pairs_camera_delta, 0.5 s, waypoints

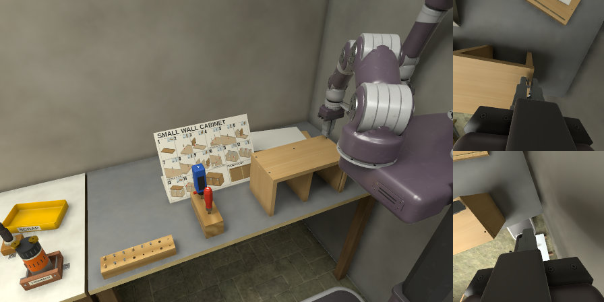R 642 -145 1130, 1 82 57, 99 -11 13, 0. L 434 -81 1219, 1 82 57, 93 -22 30, 12. Base. Camera 1659, -2 -82 -57

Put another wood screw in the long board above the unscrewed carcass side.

R: position x=+0 y=+0 z=+0 | L: position x=+0 y=+0 z=-1 rotation rx=+0.0 ry=+0.1 rz=-0.1 grip=+8 | base forward=+0 left=+0 turn_left=+0.0
